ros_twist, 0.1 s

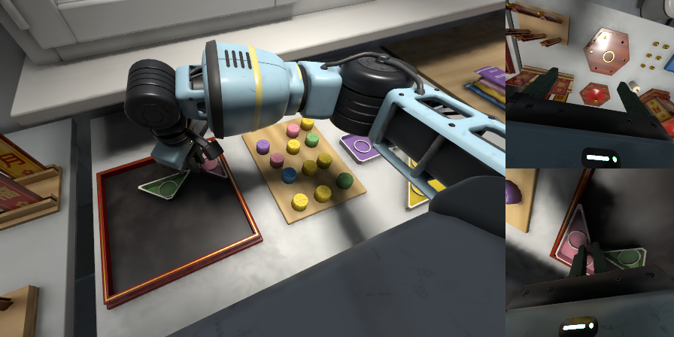R 535 -31 49, 12 -12 -99, -71 69 -17, 13. L 405 560 307, 0 0 -100, 0 100 0, 110. Base. Head -23 55. Camera 212 -28 455, 53 -22 -82, -39 -92 0

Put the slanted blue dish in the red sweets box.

right_twist: {linear: {x: 0.000, y: 0.003, z: 0.110}, angular: {x: 0.00, y: 0.00, z: 0.00}}
right_gripper: {position: 0.013}
left_twist: {linear: {x: 0.000, y: 0.000, z: 0.000}, angular: {x: 0.00, y: 0.00, z: 0.00}}
left_gripper: {position: 0.110}
cmd_vel: {linear: {x: 0.000, y: 0.000}, angular: {z: 0.00}}
head: {pan: 0.00, tilt: 0.00}
